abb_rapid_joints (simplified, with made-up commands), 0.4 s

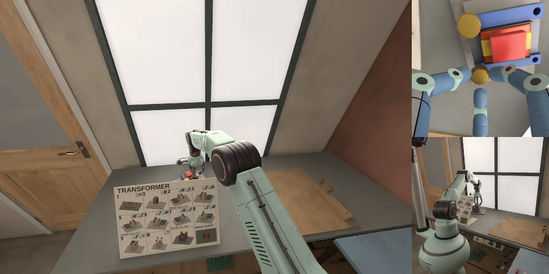R joints -16 52 59 -1 65 34, 628 180 120, -1 0 -100, 96 -29 -1, 26, tips 0 -21 146, 18 10 146, -18 10 146. Torso joints 321. Base. Camera 57 199 734, 84 -11 -53, -13 -99 0
MoveAbsJ [-16.0,52.4,59.3,-1.3,65.0,33.7], v10, fine, tool0;
g_MoveTo 25.6;
Set_thumb [0.0,-21.2,146.3];
Set_index [17.7,10.4,146.1];
Set_middle [-18.0,10.2,146.4];
Set_torso [320.9];
Set_base [0.0,0.0,0.0];

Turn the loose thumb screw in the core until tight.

MoveAbsJ [-16.1,52.4,59.4,-1.4,64.8,-16.4], v10, fine, tool0;
g_MoveTo 26.2;
Set_thumb [0.0,-21.4,146.4];
Set_index [17.8,10.3,146.2];
Set_middle [-18.1,10.4,146.6];
